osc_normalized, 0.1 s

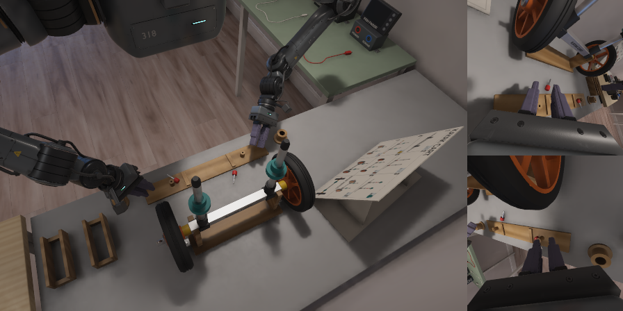R 304 -225 127, 2 49 -87, 16 -86 -48, 17. L 286 174 100, 63 -58 -52, -25 -78 57, 27. Base. Camera 723 -185 885, -46 28 -84, 46 89 4

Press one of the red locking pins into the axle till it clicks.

[-0.059, 0.053, -0.013, -0.096, -0.026, 0.057, 0.65, -0.011, -0.044, -0.006, 0.107, -0.028, -0.036, 0.43, 0.000, 0.000, 0.000]
